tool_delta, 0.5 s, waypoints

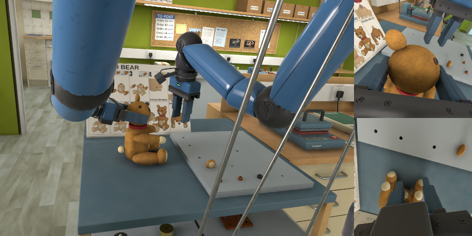R 34 262 840, -2 99 12, 65 10 -75, 36. L -102 266 825, 82 30 48, 50 0 -86, 81. Base. Camera 417, 2 31 95, 100 -8 0

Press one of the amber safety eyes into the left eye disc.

R519615558487509543500 L500500501499500500491 B500499500
